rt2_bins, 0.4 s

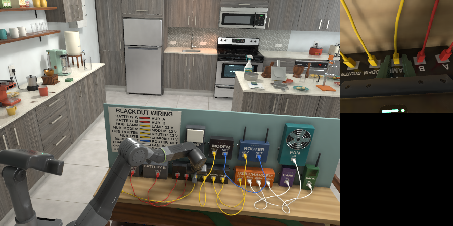R 575 -477 48, 48 1 -88, -1 100 0, 25. Base. Camera -663 -471 983, 91 11 -40, 13 -99 2

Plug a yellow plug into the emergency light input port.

0 126 128 133 128 128 128 204 128 128 128
